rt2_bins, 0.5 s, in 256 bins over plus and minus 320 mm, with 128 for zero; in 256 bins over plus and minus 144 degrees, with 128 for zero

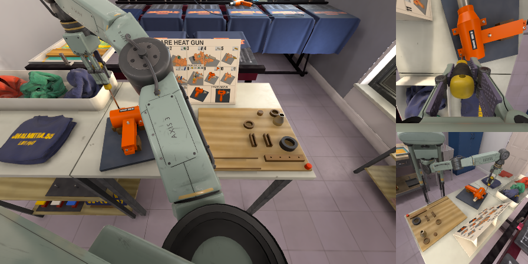R 600 528 233, 0 -6 -100, -94 -35 2, 30. Base. Head 20 50. Camera 228 26 536, 60 22 -77, 34 -94 0

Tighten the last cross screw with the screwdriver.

0 129 129 129 129 128 171 209 128 128 128 128 128
